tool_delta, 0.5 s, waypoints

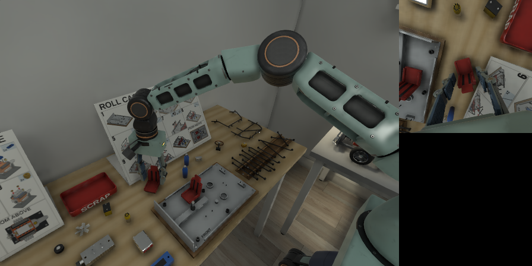R -139 549 496, 0 100 0, -98 0 21, 57. Base. Camera 596, 2 59 81, 100 -4 0

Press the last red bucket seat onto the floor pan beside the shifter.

R499500511500500500460
